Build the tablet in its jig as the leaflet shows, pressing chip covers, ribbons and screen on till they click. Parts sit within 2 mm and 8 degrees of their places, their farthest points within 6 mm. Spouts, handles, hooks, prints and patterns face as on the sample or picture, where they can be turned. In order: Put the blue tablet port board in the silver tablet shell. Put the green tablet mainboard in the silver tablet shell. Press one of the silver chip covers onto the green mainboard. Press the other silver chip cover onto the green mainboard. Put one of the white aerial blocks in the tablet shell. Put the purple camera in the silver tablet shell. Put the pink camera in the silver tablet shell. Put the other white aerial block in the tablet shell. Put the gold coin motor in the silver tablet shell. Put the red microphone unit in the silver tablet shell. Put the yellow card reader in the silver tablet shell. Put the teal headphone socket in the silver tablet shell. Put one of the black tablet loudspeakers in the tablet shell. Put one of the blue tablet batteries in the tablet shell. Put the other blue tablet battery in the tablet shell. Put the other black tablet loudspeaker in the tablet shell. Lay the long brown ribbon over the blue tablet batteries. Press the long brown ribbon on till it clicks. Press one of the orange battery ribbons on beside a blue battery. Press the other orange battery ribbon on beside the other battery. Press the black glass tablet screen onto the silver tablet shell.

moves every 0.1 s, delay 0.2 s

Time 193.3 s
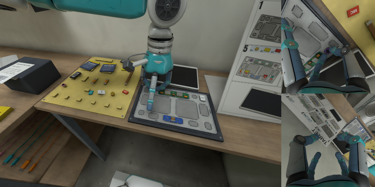C545 R563469308526596504406525523060t500463623i536500623m500536623r464500623e605422260 L510560315500600501403500523013t500513623i597500608m500487623r404500608e439495309 E513546

L476485501501501499500
L462490503501501499500e461491505
L453495503501502500500
L451497503501502500500
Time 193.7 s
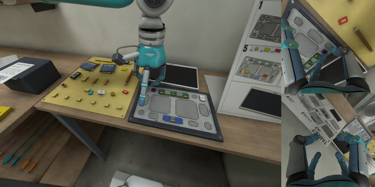C545 R563469308526596504406525523060t500463623i536500623m500536623r464500623e605422260 L503555316501600502403500524013t500513623i596500608m500487623r404500608e433493311 E513546

L450499502501502500500
L450499502502502499500
L450499503
L451499503501501500500
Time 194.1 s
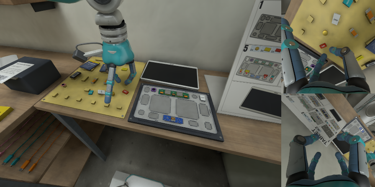C545 R563469308526596504406525523060t500463623i536500623m500536623r464500623e605422260 L482554317501600503404500527013t500513623i596500608m500487623r404500608e412489310 E513546

L450499503501502500500
L450499503502502500500
L450499503502502500500
L452499502
